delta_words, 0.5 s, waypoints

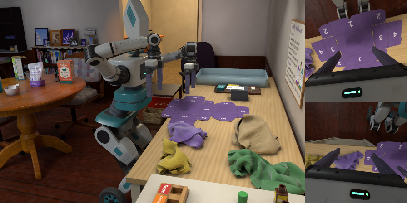R 0 400 1397, 0 100 0, 38 0 93, 128. L 219 481 1694, 0 100 0, 38 0 93, 128. Base. Camera 609, -1 31 95, 100 3 0

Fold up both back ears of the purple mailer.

R left 1 near 1 tipaway 0 L near 1 tipaway 0 B500500529
